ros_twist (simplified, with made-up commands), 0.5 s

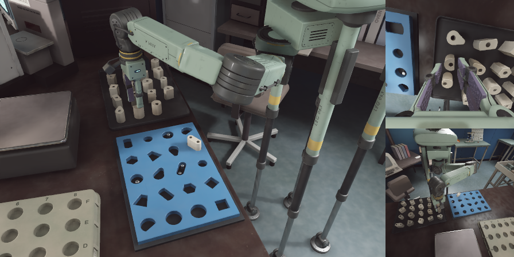R 660 -67 75, 0 0 -100, 16 -99 0, 35. Base. Camera 753 801 659, -23 -73 -64, -95 31 0

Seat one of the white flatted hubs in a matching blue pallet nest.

twist: {linear: {x: -0.001, y: -0.001, z: -0.007}, angular: {x: 0.00, y: 0.00, z: 0.00}}
gripper: {position: 0.035}
cmd_vel: {linear: {x: 0.000, y: 0.000}, angular: {z: 0.000}}
